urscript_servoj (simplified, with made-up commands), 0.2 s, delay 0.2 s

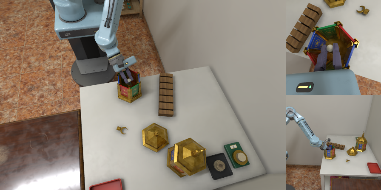R joints -56 56 -49 114 -23 -47 -107, 628 233 104, 71 29 -64, 38 -92 0, 16. Torso joints 516. Camera 1030 179 707, -45 15 -88, 24 97 5
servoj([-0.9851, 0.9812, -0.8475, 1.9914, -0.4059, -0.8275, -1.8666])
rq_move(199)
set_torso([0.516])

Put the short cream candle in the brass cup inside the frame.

servoj([-0.9865, 0.9813, -0.8483, 1.9894, -0.4095, -0.8226, -1.8661])
rq_move(163)
